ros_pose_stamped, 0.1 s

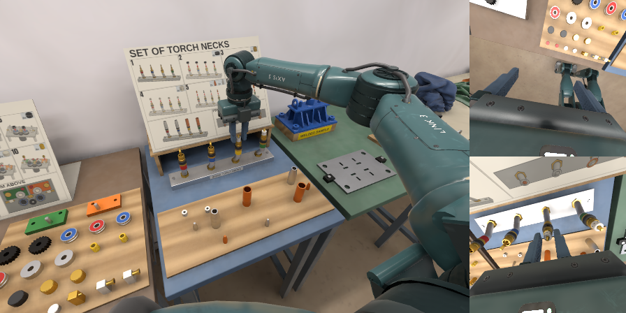R 578 -257 943, 0 0 -100, -3 -100 0, 25. L 314 364 1067, 0 0 -100, 0 -100 0, 110. Base. Head -24 41. Camera 106 -34 1315, 69 -31 -65, -41 -91 0
right_pose: {position: {x: 0.5777, y: -0.2570, z: 0.9431}, orientation: {x: -1.000, y: 0.013, z: 0.000, w: 0.001}}
right_gripper: {position: 0.0248}
left_pose: {position: {x: 0.3140, y: 0.3637, z: 1.0669}, orientation: {x: 1.000, y: 0.000, z: 0.000, w: 0.000}}
left_gripper: {position: 0.1100}
base: {forward: 0.0000, left: 0.0000, turn_left: 0.000}
head: {pan: -0.419, tilt: 0.714}

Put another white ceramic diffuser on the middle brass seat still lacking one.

right_pose: {position: {x: 0.5705, y: -0.2480, z: 0.9586}, orientation: {x: -1.000, y: 0.012, z: 0.001, w: 0.002}}
base: {forward: -0.0001, left: -0.0001, turn_left: 0.000}
